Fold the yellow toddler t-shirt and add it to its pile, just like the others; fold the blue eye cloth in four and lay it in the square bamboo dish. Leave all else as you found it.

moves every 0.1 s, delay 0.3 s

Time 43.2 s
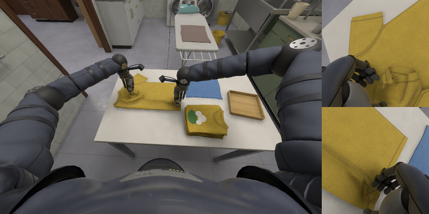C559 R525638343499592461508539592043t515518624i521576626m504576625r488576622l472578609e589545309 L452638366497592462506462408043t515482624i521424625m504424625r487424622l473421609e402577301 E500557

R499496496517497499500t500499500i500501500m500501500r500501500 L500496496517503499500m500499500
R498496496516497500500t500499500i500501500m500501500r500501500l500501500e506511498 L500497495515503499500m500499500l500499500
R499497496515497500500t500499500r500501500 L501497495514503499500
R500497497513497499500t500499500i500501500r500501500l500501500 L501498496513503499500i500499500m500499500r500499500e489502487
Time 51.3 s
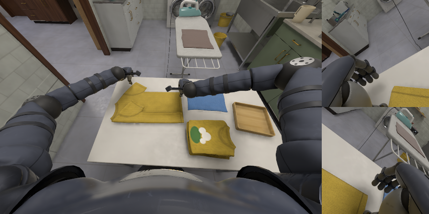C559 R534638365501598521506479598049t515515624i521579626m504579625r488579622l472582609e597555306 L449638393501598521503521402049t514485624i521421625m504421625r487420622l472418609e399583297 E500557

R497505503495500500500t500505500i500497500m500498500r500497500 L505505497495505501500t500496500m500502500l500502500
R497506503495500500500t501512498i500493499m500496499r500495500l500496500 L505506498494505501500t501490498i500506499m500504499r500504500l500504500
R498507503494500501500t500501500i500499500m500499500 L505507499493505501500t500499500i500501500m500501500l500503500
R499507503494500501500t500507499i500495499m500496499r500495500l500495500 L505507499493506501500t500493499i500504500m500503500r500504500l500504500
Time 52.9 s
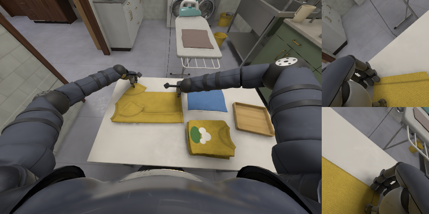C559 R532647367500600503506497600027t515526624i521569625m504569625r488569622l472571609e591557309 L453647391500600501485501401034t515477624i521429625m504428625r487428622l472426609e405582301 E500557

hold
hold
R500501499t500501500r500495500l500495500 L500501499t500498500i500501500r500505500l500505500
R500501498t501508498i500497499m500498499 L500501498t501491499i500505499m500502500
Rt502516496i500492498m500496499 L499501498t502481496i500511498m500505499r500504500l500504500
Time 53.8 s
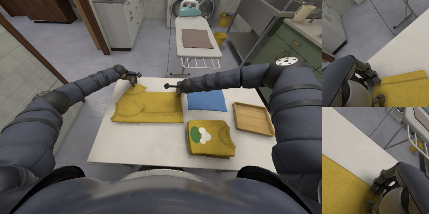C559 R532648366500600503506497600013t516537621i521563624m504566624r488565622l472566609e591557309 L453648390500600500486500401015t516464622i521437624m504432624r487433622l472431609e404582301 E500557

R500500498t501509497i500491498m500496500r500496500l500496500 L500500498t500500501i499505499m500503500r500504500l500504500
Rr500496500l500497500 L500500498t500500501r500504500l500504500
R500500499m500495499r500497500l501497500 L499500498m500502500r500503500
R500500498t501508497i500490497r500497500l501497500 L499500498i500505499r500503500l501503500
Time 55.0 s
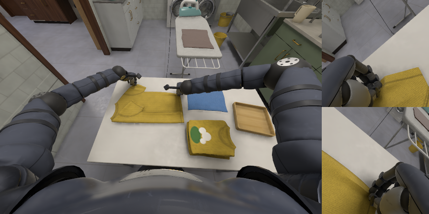C559 R532647364500600503506497600000t517546620i521559625m504558624r488555622l473557609e592557308 L453648388500600500485500401000t515450618i521443624m504444623r487445622l472443609e402582300 E500557

Ri498484494l500498500 Lt503488494i499514494m500504498
Rt501516492 L500500500t500510505i499501500m500499502r500504500l500504500
Rm501494498 Lt500509505i499503500m500501502r500505500l500506500
Rt502516492r500499500 Lm500502502r500505500
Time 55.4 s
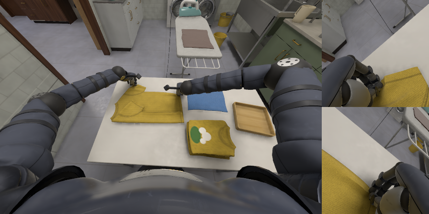C559 R532648364500600503506497600000t517547620i521559625m504555624r488553622l473556609e592557308 L453647387500600500486500401000t515449619i522444625m504446623r487447622l472445610e402582300 E500557

Rt502516492l500499500 Lt500501502i500504500m500504500
Ri500487495m501493497r500499500 Lt500498501i500504500m500505500
Lt500496500i500505500m500505500
Lt500495500i500506499m500505500
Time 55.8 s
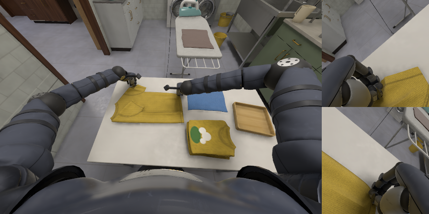C559 R532648364500600503506497600000t517551619i520555624m504555625r488552622l473554609e592557308 L453647387500600500485500401000t515458624i521446625m504447625r487452622l472451610e402582300 E500557

Rt501514493 Lt501494498i499504498m500502499
Rr500499500 Lt502482493i498511496m501505497
Lt504469486i498517492m501509495
Lt505466484i498518491m501510495
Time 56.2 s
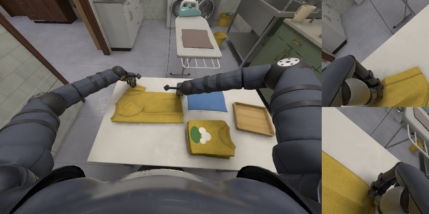C559 R532648364500600503506497600000t517550619i522556625m504555625r488552622l473554609e592557308 L453647387500600500486500401000t514458626i522448626m504451626r487453622l472451610e402582300 E500557

hold
Rl500499500 Li498519491
Ri498485494 Lt505473487
hold
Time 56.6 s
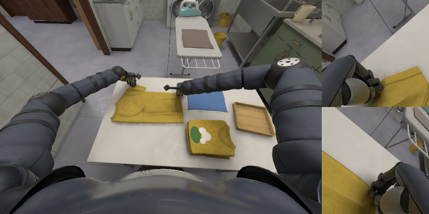C559 R532647364500600503506497600000t517551619i522556625m504555625r488551622l473554609e592557308 L453647387500600500485500401000t513451624i522449626m502452625r487453622l472451610e402582300 E500557

Li497518492
R500500501499500500500t501513494i498487494m500493497l500501500 Lt505477489i497515494m503508496r500499500l500499500
R500500502497500500500t500504499i498491497m500496498r500503500l500503500 L500500501t504491495i498508496m502503497r500496500l499496500
R500500503496500500500t499490504i499499500m500501500r500507500l500506500 L500500503499500500500t501506500i497500499m501496499r500493500l500495500
R500500503t498485504i499502500m500503500r500508500l500506500 L501499503t501512501i497490501m500489500r500489500l500491500
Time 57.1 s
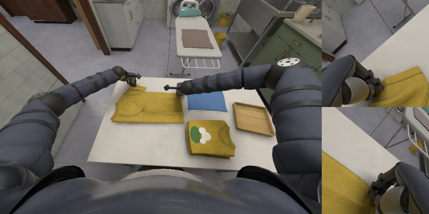C559 R532647364500600503506497600000t517550619i522556625m504555625r488551622l473553609e592557308 L453647387500600500485500401000t513449623i522449626m502452626r487453622l472451610e402582300 E500557

R501500503499500500500t498482504i499504499m500506500r500507500l500507500 L501499503499500500500t502510502i499496500m500495500r500496500l500496500
Rt499487503i500506500 L500500503t502518503i499493499m500490501r500492500l500492500e503496504
R500500502499500500500t500492501i500507500m500505500r500504500l500505500 L500500503499500500500t502514503i500492500m500495501r500496500
R500500502i500503500 L500500502t501511500i499488500m500492500r500493500l500494500
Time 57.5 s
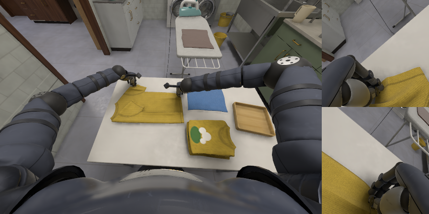C559 R532647364500600499506501600002t515540623i521556625m504557625r488558622l473559609e592556308 L453647388500600499485499401000t513451621i522449626m504447624r487444622l472444609e403582300 E500557

R500500503499500500500t500495500i500503500m500504500r500504500l500504500 L500500502499500500500i500491501m500496500l501495500
R500500503t500495500 L500500503t500507500i499490500m500494500r500494500l501493500
R500500502499500500500t500494500i500503501m500504501r500504500l500504500 L501500503499500500500t500507500i500491500m500494500r500495500l501493500
R500500502m500502500 L501500503i500491500r500495500l500495500
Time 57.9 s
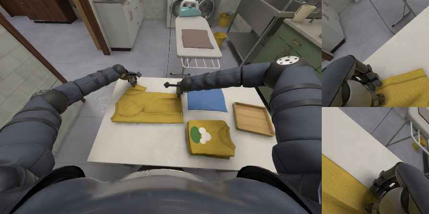C559 R532647365500600498506502600018t515530624i521563625m504563625r488563622l473565609e591556309 L453647389500600498485498401014t515467624i521438625m504438625r487438622l472437609e404581301 E500557

R500500503499500500500t500495500i500504500m500503500r500504500l500504500 L501500503499500500500t500505500i500491500m500495500r500495500l500495500
R500500503t500498500 L500500503499500501500
Rt500501500m500502500 L499500502500500501500
R500500500503500500500 L500500500503500500500i500499500
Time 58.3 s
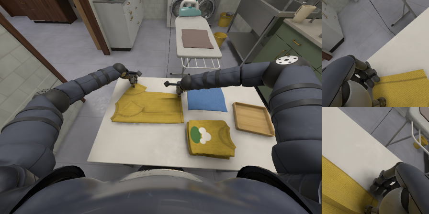C559 R532647366500600496506504600027t515524624i521566626m504567625r488567622l473569609e591556309 L453647390500600496485496401030t515475624i521428625m503432625r487431622l473429609e405581302 E500557

R500500499506500500500 L500501499506500499500i500500501
R500501498507500500500e502503499 L500502498507500499500t500497500i500499501m501501500r500503500l500503500
R500503498506500500500t500501500 L500502499505500500500t501492499i500502500m501502499
Lt501491498i500503499
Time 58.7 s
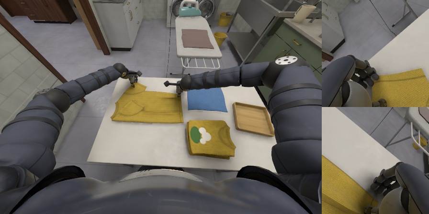C559 R532647367500600499506501600030t515524624i521569625m504569625r488569622l473571609e591557309 L453647391500600499485499401035t515477624i521424625m503429625r487428622l473426609e406581302 E500557

Rt501501500 Lt500494499m500502500r500502500l500502500
L500502501t500499500i500501500
Lt500502501i500499501
Lr500501500l500501500
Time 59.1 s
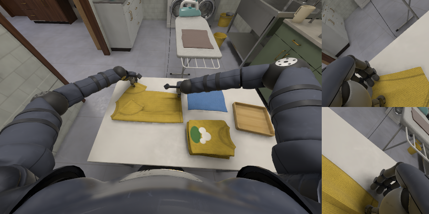C559 R532647367500600505506495600029t514525624i521569625m504569625r488569622l472571609e592558309 L453648391500600504485504401026t516470623i521426625m504431624r487431622l473429610e404582301 E500557

Rt502500500 Lt500503501r500501500l500501500
Lr500501500l500502500
R501503501 Lr500501500
R500503503
R500503504
R500502505 Lt500503501
R501502506
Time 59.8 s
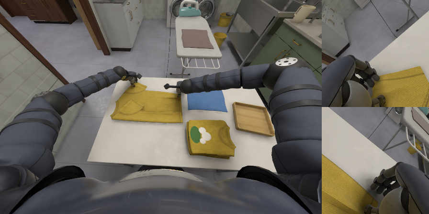C559 R532647367500600505506495600029t515525624i521569625m504569625r488569622l472571609e591557309 L453647391500600504485504401027t516470624i521426626m504432625r487434622l473432610e404582301 E500557

R501502507
R501502506t500501501 Lm500501500
R500501506 Li500501500r500501500
R500501506
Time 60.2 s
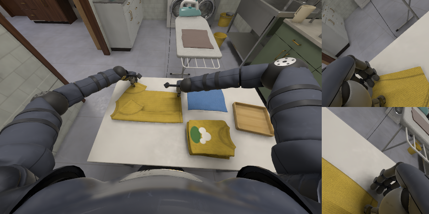C559 R532647369500600505506495600030t516525624i521569625m504569625r488569622l473571609e591558309 L453647391500600504485504401027t515471624i521426626m504432625r487434622l473432610e404582301 E500557

R500502506
R501502504 Lt500501500
Rt499501499
hold
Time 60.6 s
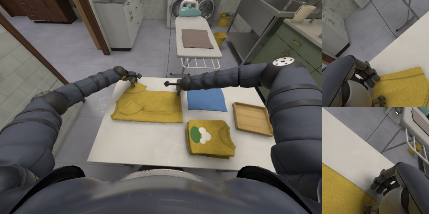C559 R532647372500600505506495600029t516525625i521569625m504569625r488569622l472571609e590558309 L453647391500600504485504401027t515471624i521427626m504433625r487435622l473432610e404582301 E500557

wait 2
R500498500t499500500
R500495498
R499495494499500500500t499499500e501493500
R499497491t500499500
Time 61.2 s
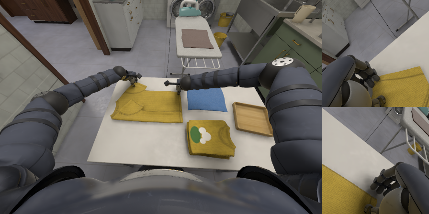C559 R532647372500600505506495600029t515526624i521569625m504569625r488569622l473571609e590558309 L453647391500600504485504401027t515471624i521427626m504433625r487435622l473432610e404582301 E500557

R498499491499500500500
R498502492499500500500
R499505495
R500506499
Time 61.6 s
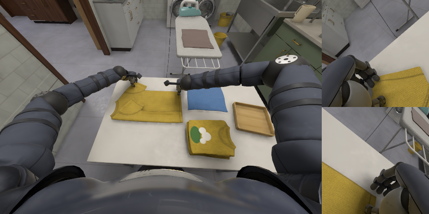C559 R532645370500600504506496600029t514525624i521569625m504569625r488569622l473571609e590556309 L453647391500600504485504401027t515471624i521427626m504433625r487435622l473432610e404582301 E500557

R500505501
R499504500
hold
Rt501500500r500498500l500498500
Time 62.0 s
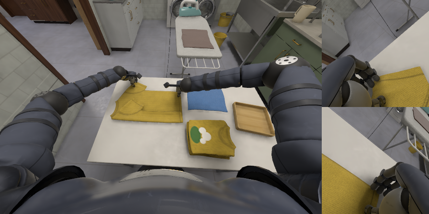C559 R532647368500600503506497600030t515525624i521569625m504569625r488569622l473571609e591557309 L453647391500600504485504401027t515471624i521427626m504433625r487435622l473432610e404582301 E500557

Rt501505499i500497499m500499499r500494500l500495500 Lt500502501i500501500r500499500
R500503499t502512498i500494499m500497499l500495500 L500502499i500505500r500497500l500498500
Rt503520495i500490498m500495499 L499502498
R500502499t503524492i500488497m500493499l500498500 Lt500499500i500501500r500502500l500502500
